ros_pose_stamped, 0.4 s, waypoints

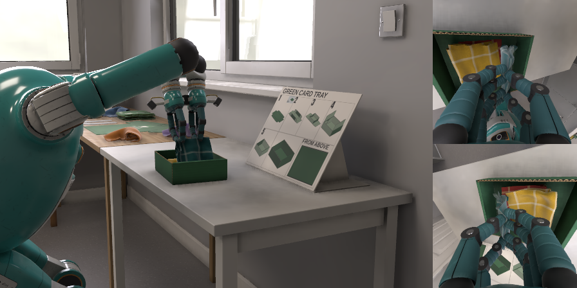R 473 2 124, 8 -35 -93, 1 94 -35, 0, tips 0 -7 145, 12 7 146, -12 5 147. L 531 2 125, -8 -35 -93, -2 -94 35, 0, tips 0 8 146, 12 -4 147, -12 -4 147. Base. Camera 8 -1454 365, 37 92 -17, 93 -37 -1
right_pose: {position: {x: 0.4731, y: 0.0020, z: 0.1236}, orientation: {x: 0.000, y: 0.984, z: -0.177, w: 0.039}}
right_gripper: {position: 0.0000}
right_thumb: {thumb_x: 0.0000, thumb_y: -0.0068, thumb_z: 0.1454}
right_index: {index_x: 0.0115, index_y: 0.0066, index_z: 0.1456}
right_middle: {middle_x: -0.0115, middle_y: 0.0051, middle_z: 0.1468}
left_pose: {position: {x: 0.5310, y: 0.0021, z: 0.1246}, orientation: {x: 0.983, y: -0.018, z: -0.037, w: 0.178}}
left_gripper: {position: 0.0000}
left_thumb: {thumb_x: 0.0000, thumb_y: 0.0082, thumb_z: 0.1461}
left_index: {index_x: 0.0115, index_y: -0.0044, index_z: 0.1465}
left_middle: {middle_x: -0.0115, middle_y: -0.0035, middle_z: 0.1473}
base: {forward: 0.0000, left: 0.0000, turn_left: 0.000}

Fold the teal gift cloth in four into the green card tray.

right_pose: {position: {x: 0.4737, y: 0.0129, z: 0.1215}, orientation: {x: 0.001, y: 0.984, z: -0.172, w: 0.041}}
right_thumb: {thumb_x: 0.0000, thumb_y: 0.0030, thumb_z: 0.1408}
right_index: {index_x: 0.0115, index_y: 0.0012, index_z: 0.1433}
right_middle: {middle_x: -0.0115, middle_y: -0.0030, middle_z: 0.1436}
left_pose: {position: {x: 0.5315, y: 0.0129, z: 0.1226}, orientation: {x: 0.983, y: -0.018, z: -0.037, w: 0.178}}
left_thumb: {thumb_x: 0.0000, thumb_y: -0.0022, thumb_z: 0.1417}
left_index: {index_x: 0.0115, index_y: 0.0032, index_z: 0.1437}
left_middle: {middle_x: -0.0115, middle_y: 0.0063, middle_z: 0.1427}
base: {forward: 0.0000, left: 0.0002, turn_left: 0.000}
